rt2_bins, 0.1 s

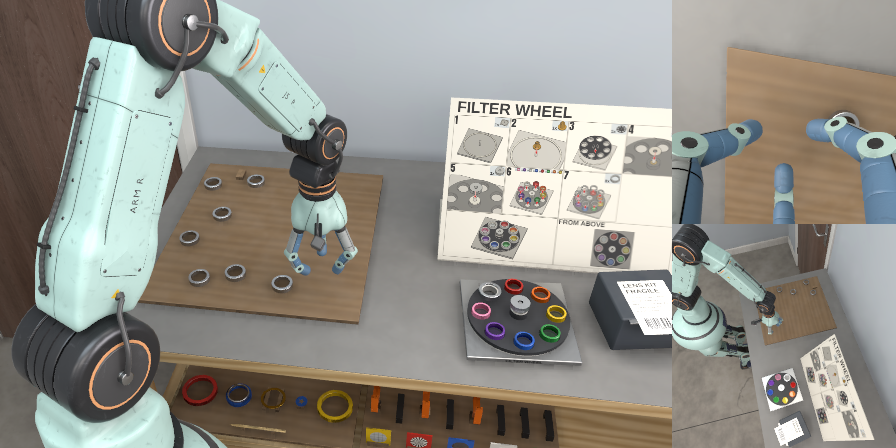R 344 -233 76, -1 0 -100, 45 89 -1, 45, tips 0 -30 146, 27 15 146, -26 15 146. Base. Camera -483 -313 829, 78 5 -63, 5 -100 -2

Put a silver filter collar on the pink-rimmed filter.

0 129 142 126 128 128 128 175 128 128 128 128 128 128 128 128 128 128 128 128
